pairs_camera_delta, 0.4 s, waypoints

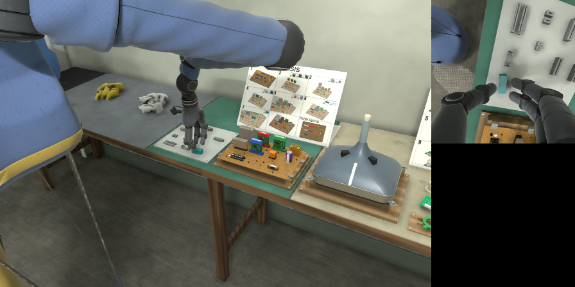R -76 -2 1342, 9 81 58, 37 -57 73, 25, tips 0 -25 176, 15 23 178, -15 23 178. Base. Camera 1520, -6 -85 -53

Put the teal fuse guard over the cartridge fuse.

position x=+0 y=+16 z=+11 thumb thumb_x=+0 thumb_y=+0 thumb_z=+0 index index_x=+0 index_y=-1 index_z=+0 middle middle_x=+0 middle_y=+0 middle_z=+0 | base forward=+0 left=+0 turn_left=+0.0
